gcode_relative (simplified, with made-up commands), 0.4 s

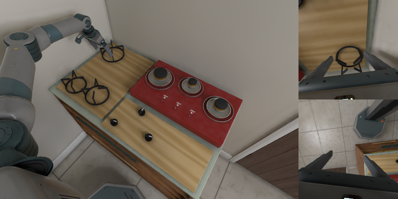R 360 -355 297, -1 0 -100, 0 100 0, 128. L 582 816 96, 29 8 -95, -27 96 0, 128. Base. Camera 256 -64 827, 36 43 -83, 77 -64 0

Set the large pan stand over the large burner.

T1 G91 G1 X0.4 Y-0.1 Z-0.2
T2 G91 G1 X20.0 Y5.5 Z-41.1 A-0.1 B0.1 C0.5 S127.8
